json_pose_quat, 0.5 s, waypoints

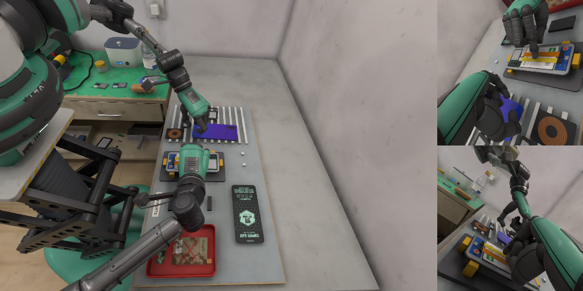R 410 33 60, -1 64 -77, 1 77 64, 0, tips 21 44 80, 17 47 124, 6 44 74, -10 40 66, -22 39 60. L 417 153 56, 1 -2 -100, -75 66 -2, 13, tips 18 -27 107, 18 -66 108, 6 -43 74, -9 -40 65, -21 -39 60. Base. Camera 457 -335 538, 6 65 -75, 100 -2 6
{"right": {"position": [0.410, 0.033, 0.060], "rotation": [0.006, -0.002, -0.941, -0.339], "gripper": 0.000, "thumb": [0.021, 0.044, 0.080], "index": [0.017, 0.047, 0.124], "middle": [0.006, 0.044, 0.074], "ring": [-0.010, 0.040, 0.066], "little": [-0.022, 0.039, 0.060]}, "left": {"position": [0.417, 0.153, 0.056], "rotation": [0.002, -0.410, 0.912, -0.010], "gripper": 0.013, "thumb": [0.018, -0.027, 0.107], "index": [0.018, -0.066, 0.108], "middle": [0.006, -0.043, 0.074], "ring": [-0.009, -0.040, 0.065], "little": [-0.021, -0.039, 0.060]}, "base": [0.000, 0.000, 0.000]}

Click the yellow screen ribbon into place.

{"right": {"position": [0.411, 0.032, 0.059], "rotation": [0.005, -0.002, -0.941, -0.339], "thumb": [0.022, 0.044, 0.081], "index": [0.018, 0.048, 0.124], "middle": [0.006, 0.043, 0.074]}, "left": {"position": [0.387, 0.234, 0.051], "rotation": [0.000, -0.659, 0.752, -0.001], "index": [0.018, -0.067, 0.108], "middle": [0.006, -0.044, 0.074]}}
